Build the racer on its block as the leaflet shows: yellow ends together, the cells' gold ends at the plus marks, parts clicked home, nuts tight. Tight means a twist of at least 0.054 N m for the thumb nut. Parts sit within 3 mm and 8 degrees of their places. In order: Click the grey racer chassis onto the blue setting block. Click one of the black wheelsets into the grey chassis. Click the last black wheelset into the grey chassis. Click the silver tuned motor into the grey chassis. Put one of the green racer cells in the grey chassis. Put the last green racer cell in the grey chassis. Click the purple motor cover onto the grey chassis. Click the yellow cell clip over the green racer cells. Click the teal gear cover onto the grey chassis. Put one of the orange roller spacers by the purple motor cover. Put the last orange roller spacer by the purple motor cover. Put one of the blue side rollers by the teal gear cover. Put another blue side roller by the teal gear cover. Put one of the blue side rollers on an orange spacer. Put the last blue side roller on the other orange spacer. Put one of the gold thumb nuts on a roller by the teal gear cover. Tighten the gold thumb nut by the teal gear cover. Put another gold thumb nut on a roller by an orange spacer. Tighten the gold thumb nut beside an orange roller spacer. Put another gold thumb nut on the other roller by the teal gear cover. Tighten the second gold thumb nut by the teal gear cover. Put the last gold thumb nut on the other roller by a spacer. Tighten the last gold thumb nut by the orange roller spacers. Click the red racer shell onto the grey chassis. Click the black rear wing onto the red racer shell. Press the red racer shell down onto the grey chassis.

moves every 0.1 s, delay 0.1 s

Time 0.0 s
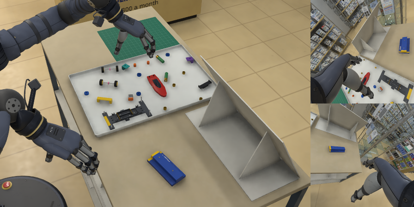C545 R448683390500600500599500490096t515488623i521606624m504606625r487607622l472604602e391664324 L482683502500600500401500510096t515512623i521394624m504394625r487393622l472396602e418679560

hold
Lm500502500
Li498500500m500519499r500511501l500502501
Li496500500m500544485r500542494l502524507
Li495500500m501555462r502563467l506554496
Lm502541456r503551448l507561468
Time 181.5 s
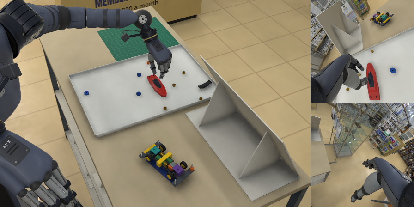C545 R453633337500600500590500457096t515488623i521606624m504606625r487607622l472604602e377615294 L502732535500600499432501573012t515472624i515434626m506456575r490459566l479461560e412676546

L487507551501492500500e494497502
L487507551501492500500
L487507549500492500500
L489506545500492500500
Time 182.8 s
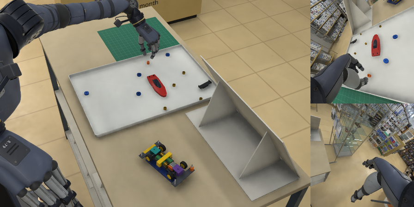C545 R453633337500600500590500457096t515488623i521606624m504606625r487607622l472604602e377615294 L493737571500600500418499558012t515472624i515434626m506456575r490459566l479461560e411675546

L500512500
L500514500
L499513500
L499512500
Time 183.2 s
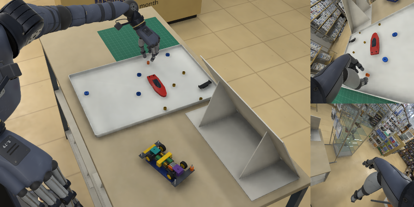C545 R453633337500600500590500457096t515488623i521606624m504606625r487607622l472604602e377615294 L493742571499600500418499558012t515472624i515434626m506456575r490459566l479461560e413677545

L500511500
hold
L500502500
hold
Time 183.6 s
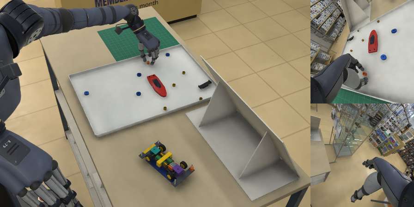C545 R453633337500600500590500457096t515488623i521606624m504606625r487607622l472604602e377615294 L493745571500600500418499558012t515472624i515434626m506456575r490459566l479461560e414678544

Lt500495500i501506500
hold
Li501507500
Lt500496500i501506500
Lt500496500i500506500
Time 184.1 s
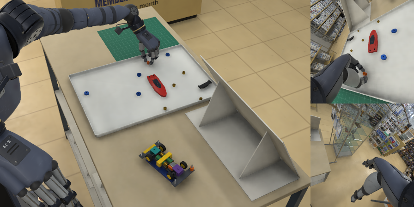C545 R453633337500600500590500457096t515488623i521606624m504606625r487607622l472604602e377615294 L493745571500600500418499558004t515467624i516441626m506456575r490459566l479461560e414678544

Lt500496500i501507499
Lt500498499i500504498
Lt500494498i501508497m500500498r500500498l500499498
Lt501491497i501509497m500500497r500500497l501500497
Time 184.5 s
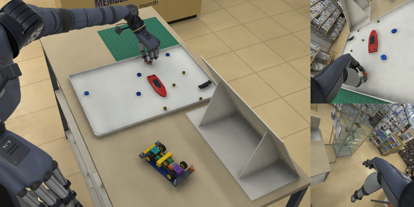C545 R453633337500600500590500457096t515488623i521606624m504606625r487607622l472604602e377615294 L493745571500600500418499558002t515467625i516444626m506456575r490459566l479461560e414678544

Li501508497m500500497l501499497
Lt501491497i501509497m500500497r500500497l501499497
Lm500500497r500500497
Lm500500497l500500498
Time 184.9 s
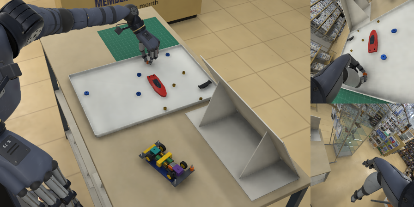C545 R453633337500600500590500457096t515488623i521606624m504606625r487607622l472604602e377615294 L493745571500600500418499558001t515466624i516444626m506456571r490459562l479460556e414678544

Lm500500497r500500497l500500498
hold
L500495500t501492498m500500497r500500497l500499498
L500487500
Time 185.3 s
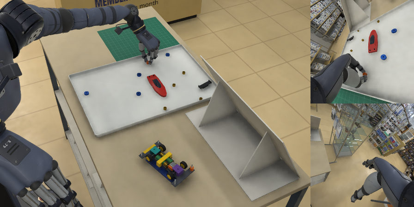C545 R453633337500600500590500457096t515488623i521606624m504606625r487607622l472604602e377615294 L493745571500600500418499558001t515466624i516444626m507456567r491459559l479460553e414678544

L501480492m500500497r499499498l500499498
L502477479500498500500e480493505
L504480465500497500500t501491497i501508497m500499497l500499499e476495504
L506487454499496500500r500499499e479499501
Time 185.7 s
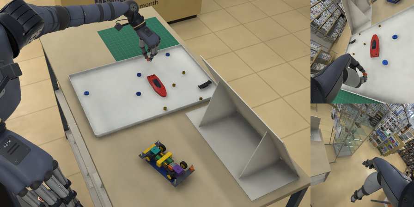C545 R453633337500600500590500457096t515488623i521606624m504606625r487607622l472604602e377615294 L494737565500600501417499556001t515466624i516445626m507456564r490459557l478459551e406675546

L507492449499496500500
L508494448500496500500
L508494448500495500500
L508493447499495500500
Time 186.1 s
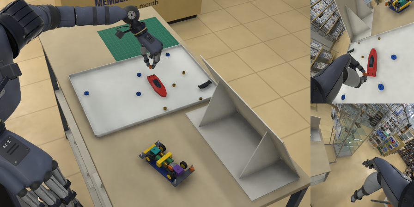C545 R453633337500600500590500457096t515488623i521606624m504606625r487607622l472604602e377615294 L497733544499600501414499551001t515466624i516444626m507455563r490458556l478458551e401676546

L507493447499496499500
L508493448500496499500
L508494448500495500500
L508495447499495500500
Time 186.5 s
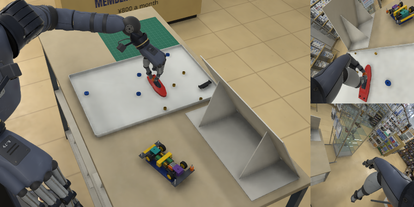C545 R453633337500600500590500457096t515488623i521606624m504606625r487607622l472604602e377615294 L500730521500600501411500545001t515466624i516444626m507455563r490458556l478458551e403676545

L507497447499495500500
L507497448499495500500
L508497448500496500500
L508497447500496500500
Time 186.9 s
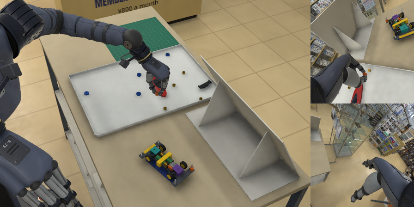C545 R453633337500600500590500457096t515488623i521606624m504606625r487607622l472604602e377615294 L504729498500600500408500538001t515466624i516444626m507455563r490458556l478458551e412681543

L508498447499495500500
L508499448499495500500
L507499448500496500500
L507499448500496500500
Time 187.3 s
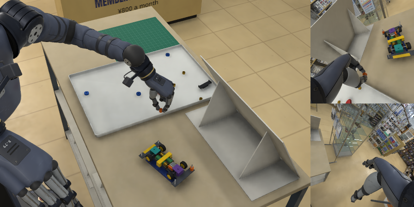C545 R453633337500600500590500457096t515488623i521606624m504606625r487607622l472604602e377615294 L507728475499600500405499532001t515466624i516444626m507455563r490458556l478458551e425689534

L508500447500495499500
L508500447499495499500
L507500447499496500500
L507501447500496500500
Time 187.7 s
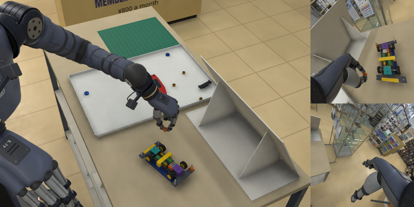C545 R453633337500600500590500457096t515488623i521606624m504606625r487607622l472604602e377615294 L510728452500600500403500525001t515466624i516444626m507455563r490458556l478458551e437700516

L508501447500496500500
L508501447500496500500
L507501449500496500500t502492498r500499499
L506501451500496500500
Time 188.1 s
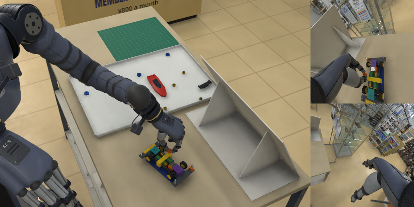C545 R453633337500600500590500457096t515488623i521606624m504606625r487607622l472604602e377615294 L514729429499600500402499519001t515466624i516444626m507455563r490458556l478458551e445706493

L506501458500496499500
L505501468500497499500
L502501481
L501500492
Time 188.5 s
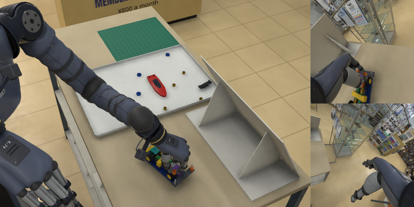C545 R453633336500600500590500457096t515488623i521606624m504606625r487607622l472604602e377615294 L516729414500600501401500515001t515466624i516445625m507455563r490457556l478458551e449707481

L500500499499500500500
hold
hold
L500505500
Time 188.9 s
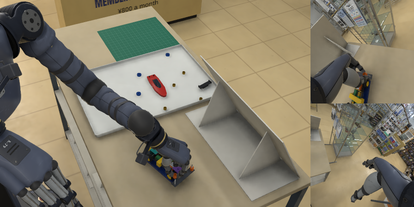C545 R453633337500600500591500457096t515488623i521606624m504606625r487607622l472604602e377615294 L516729412500600500401500514001t515466624i516445625m507455563r490457556l478458551e449707479

L501510501
L500511501
L500507501
L500503500
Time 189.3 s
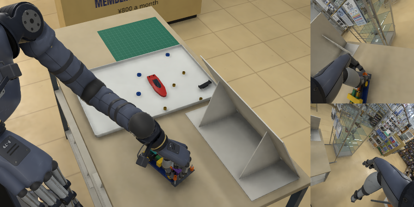C545 R453633337500600500590500457096t515488623i521606624m504606625r487607622l472604602e377615294 L516733412500600500401500514001t515466624i516445625m507455563r490457556l478458551e448707480

hold
hold
hold
L500505500
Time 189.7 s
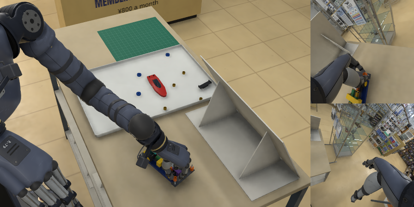C545 R453633337500600500590500457096t515488623i521606624m504606625r487607622l472604602e377615294 L516733412500600500401500514001t515466624i516444625m507455563r490457556l478458551e447708480

L500510500
L500513500
L500512500t500493498i501506498
L499507500t500498499i500502499
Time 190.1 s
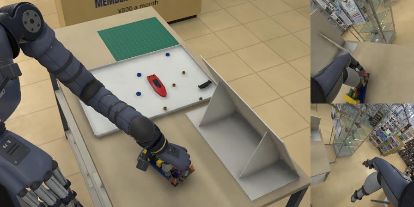C545 R453633337500600500590500457096t515488623i521606624m504606625r487607622l472604602e377615294 L516737412500600500401500514001t515466624i516444625m507455563r490457556l478458551e446708480

Lt500501500i500499500
L500500500t501502500i500498500
Lt501503500i500498500
Lt500502500
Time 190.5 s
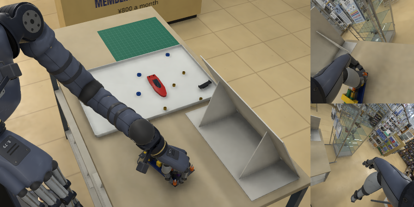C545 R453633337500600500590500457096t515488623i521606624m504606625r487607622l472604602e377615294 L516739412500600500401500514004t515468624i516442626m507455563r490457556l478458551e446709480

Li500498500m500500501r500500501
Lt499499500i499497500m500500502r500501502l500500503
Li499497500m500501507r500502506l501502505
Lm500503506r500501504l501503504
